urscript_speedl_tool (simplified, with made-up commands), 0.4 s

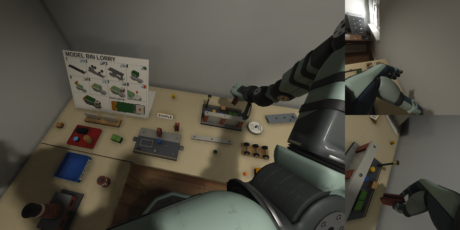R 307 570 459, 36 88 31, -63 -2 78, 7, tips 12 27 105, 13 54 105, 5 37 53, -9 36 47. L -525 322 81, -73 51 46, 39 -24 89, 81, tips 13 10 103, 18 -89 104, 3 -89 105, -11 -90 102. Base. Head -18 57. Camera 1564, 0 84 54, 100 0 0

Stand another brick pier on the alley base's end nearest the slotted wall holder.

right: speedl(in_tool([0.111, 0.065, -0.069, -0.33, 0.01, -0.62]), a=5)
right: rq_move(255)
right: set_thumb([0.000, 0.000, 0.000])
right: set_index([0.000, 0.000, 0.000])
right: set_middle([0.000, 0.000, 0.000])
right: set_ring([0.000, 0.000, 0.000])
left: speedl(in_tool([0.000, -0.001, 0.001, 0.00, 0.00, 0.00]), a=5)
left: rq_move(0)
left: set_thumb([0.000, 0.000, 0.000])
left: set_index([0.000, 0.000, 0.000])
left: set_middle([0.000, 0.000, 0.000])
left: set_ring([0.000, 0.000, 0.000])
set_base([0.000, 0.000, 0.000])
set_head([0.00, 0.00])
